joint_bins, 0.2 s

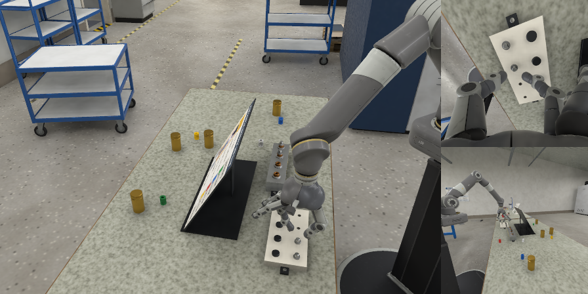R joints -6 42 -11 98 -1 48 38, 630 -26 75, 0 0 -100, 47 -88 0, 29, tips 0 -27 175, 30 124 157, 0 25 178, -30 125 157. Torso joints 857. Base. Camera 1185 576 854, -39 -75 -54, -88 47 -2

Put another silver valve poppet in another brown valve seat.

128 133 129 128 131 123 129 50 128 128 128 128 128 128 128 128 128 128 128 128 128 128 128 128
